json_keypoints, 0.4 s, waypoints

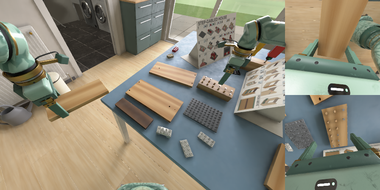R 618 -420 122, -2 0 -100, 80 -60 -1, 110. L 400 279 181, 1 0 -100, -79 -62 -1, 85. Base. Head 0 50. Camera 190 0 481, 64 0 -77, 0 -100 0
{"right": {"points": [620.2, -419.5, 242.2, 565.7, -380.9, 123.2, 669.6, -459.0, 121.3]}, "left": {"points": [398.5, 279.6, 301.3, 358.4, 247.2, 180.9, 440.7, 311.8, 181.6]}, "base": [0.0, 0.0, 0.000], "head": [-0.001, 0.874]}

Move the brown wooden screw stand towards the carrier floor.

{"right": {"points": [630.6, -436.4, 197.9, 578.8, -395.5, 78.5, 679.2, -478.1, 77.4]}, "left": {"points": [398.3, 279.8, 301.6, 362.2, 250.2, 181.3, 436.6, 308.6, 181.8]}, "base": [0.0, -0.1, 0.000]}
